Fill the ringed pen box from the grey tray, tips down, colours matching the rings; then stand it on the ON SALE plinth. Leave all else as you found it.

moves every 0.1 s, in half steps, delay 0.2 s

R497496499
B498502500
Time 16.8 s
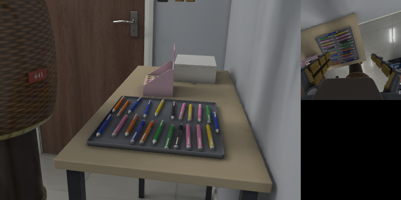C520 R513503406500600500461500408132e438364428

B491507500
B482513500
B474519500
B468525500
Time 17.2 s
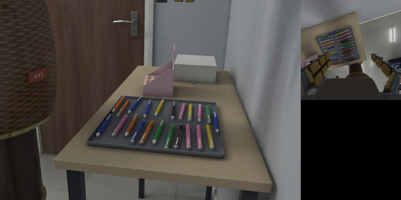C520 R512504409500600500461500408132e435364432

B463529500
B459531500
B458531500
B459531500
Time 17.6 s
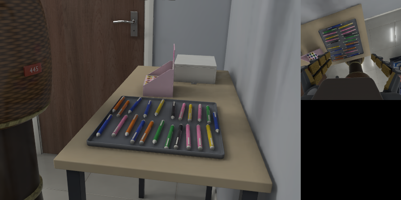C520 R501503427500600500461500408132e425364449

B462529500
B467525500
B474520500
B482514500
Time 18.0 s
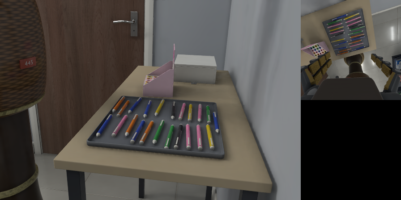C520 R491503444500600500461500408132e416364466

B491507500
hold
hold
hold
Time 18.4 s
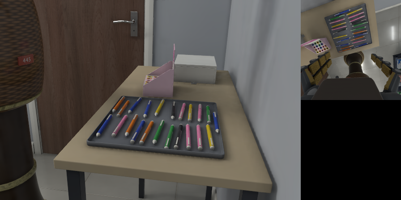C520 R489503449500600500461500408132e414365471

hold
R495502507500500500460
R499514507500504500460
R505530509500512500460
